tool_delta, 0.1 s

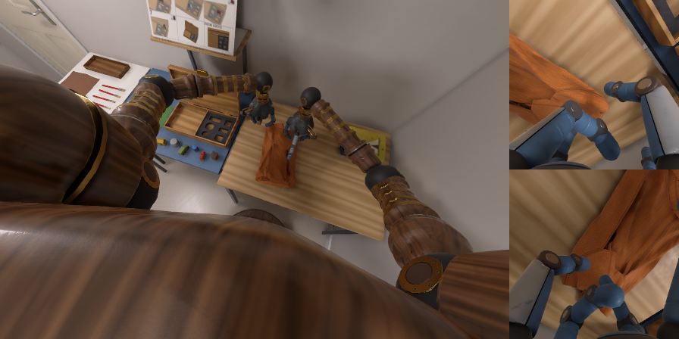R 225 830 510, -2 100 -7, -95 0 31, 27, tips 0 -22 177, 140 0 161, 0 25 179, 26 0 113. L 37 825 610, 0 100 0, -95 0 31, 50, tips 0 35 179, -26 0 114, 0 -35 179, -140 0 160. Base. Head 18 69. Camera 951, 0 93 36, 100 0 0

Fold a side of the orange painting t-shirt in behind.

R500500516500500500499t500500500i500500500m500500500r500500501 L501500516500500500501t500500500i500500500m500501500r500500500 B500500500
